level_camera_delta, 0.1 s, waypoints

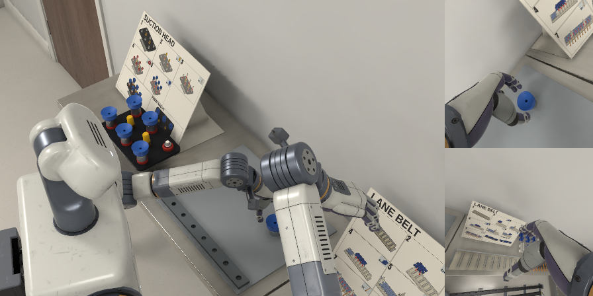R 179 926 737, 0 100 0, 96 0 28, 96, tips 15 -12 123, 21 106 124, 4 106 125, -13 107 122, -28 104 102. L 101 1368 1122, 0 100 0, -96 0 -26, 60, tips 15 -9 124, 24 -84 126, 6 -85 126, -10 -41 66, -22 -39 59. Base. Camera 1445, -2 70 71, 100 3 0

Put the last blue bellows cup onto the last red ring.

R501501500t500500500 L503517501500499500501t500500500i500500500m500501500r500500499l501501499
